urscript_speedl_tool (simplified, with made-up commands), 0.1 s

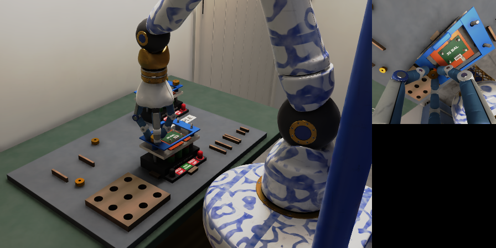R -66 507 857, 0 100 0, 92 0 -40, 20, tips 0 -20 147, 15 7 146, -13 10 146. Base. Camera 630, 1 48 88, 100 -2 0

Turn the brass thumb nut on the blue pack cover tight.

speedl(in_tool([-0.004, -0.001, -0.085, 0.00, 0.00, 0.00]), a=5)
rq_move(215)
set_thumb([0.000, -0.019, 0.002])
set_index([0.021, 0.011, 0.002])
set_middle([-0.007, 0.010, 0.003])
set_base([0.000, 0.000, 0.00])
